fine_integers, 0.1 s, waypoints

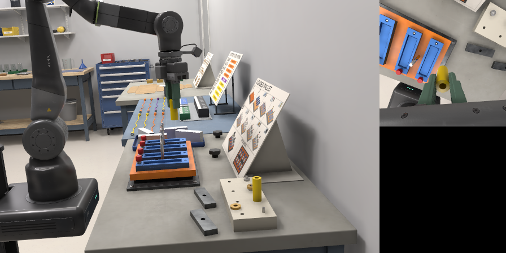R 443 -8 250, 0 0 -100, 50 -86 0, 20. Base. Camera 449 -1183 454, 3 97 -23, 100 -4 -6
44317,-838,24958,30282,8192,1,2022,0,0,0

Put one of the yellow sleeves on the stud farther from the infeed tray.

40388,5262,22174,30278,8226,-36,971,4,1,3
